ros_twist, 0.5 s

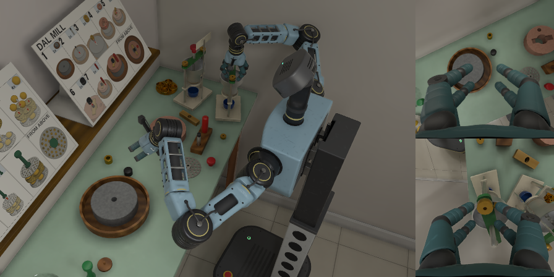R 411 -303 259, 5 -14 -99, 98 22 1, 34, tips 19 -25 131, 19 26 131, -19 25 131, -19 -25 131. L 466 283 300, 55 -7 -83, -27 -96 -10, 39, tips 18 27 131, 19 -28 131, -19 -27 131, -19 27 131. Base. Camera -149 1011 1386, 31 -61 -73, -87 -49 4

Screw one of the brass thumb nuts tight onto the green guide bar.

right_twist: {linear: {x: 0.005, y: 0.001, z: -0.001}, angular: {x: 0.01, y: 0.00, z: 0.19}}
right_gripper: {position: 0.009}
right_thumb: {thumb_x: 0.000, thumb_y: 0.024, thumb_z: -0.002}
right_index: {index_x: 0.000, index_y: -0.022, index_z: -0.002}
right_middle: {middle_x: 0.000, middle_y: -0.024, middle_z: -0.002}
right_ring: {ring_x: 0.000, ring_y: 0.024, ring_z: -0.002}
left_twist: {linear: {x: 0.000, y: 0.000, z: 0.000}, angular: {x: 0.00, y: 0.00, z: 0.00}}
left_gripper: {position: 0.039}
left_thumb: {thumb_x: 0.000, thumb_y: 0.000, thumb_z: 0.000}
left_index: {index_x: 0.000, index_y: 0.000, index_z: 0.000}
left_middle: {middle_x: 0.000, middle_y: 0.000, middle_z: 0.000}
left_ring: {ring_x: 0.000, ring_y: 0.000, ring_z: 0.000}
cmd_vel: {linear: {x: 0.000, y: 0.000}, angular: {z: 0.000}}
